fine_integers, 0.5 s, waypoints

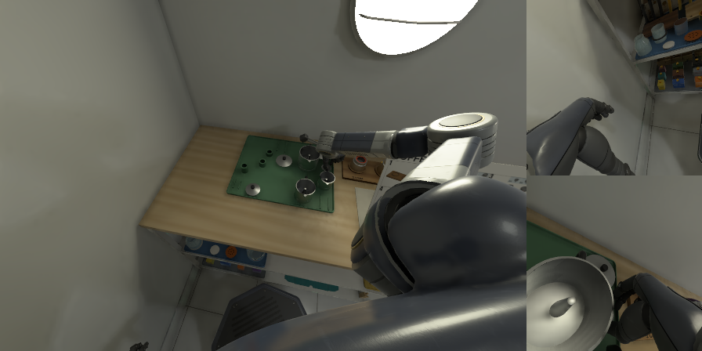R 474 -513 830, -9 -5 -99, 48 -88 0, 21, tips 15 28 124, 24 65 126, 6 64 125, -10 40 66, -21 39 59. L 140 363 603, 0 0 -100, -100 -10 0, 96, tips 15 12 123, 21 -106 124, 4 -106 125, -13 -107 122, -28 -104 102. Base. Camera 99 -31 1462, 55 -25 -80, -41 -91 0
47411,-51254,82982,30130,7736,-1508,2103,1513,2844,12448,2373,6470,12557,581,6424,12516,-976,3996,6601,-2131,3865,5945,14031,36293,60255,23273,-21082,67,9600,1502,1200,12308,2111,-10567,12423,400,-10620,12530,-1256,-10690,12154,-2816,-10437,10222,0,0,0

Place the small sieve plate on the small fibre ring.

47369,-51169,82128,30121,7735,-1516,2107,1546,2873,12447,2375,6411,12558,578,6488,12514,-975,3979,6601,-2110,3867,5951,14027,36288,60134,23278,-21095,73,9600,1501,1197,12309,2112,-10565,12424,400,-10619,12530,-1257,-10691,12154,-2816,-10436,10223,-5,1,-3
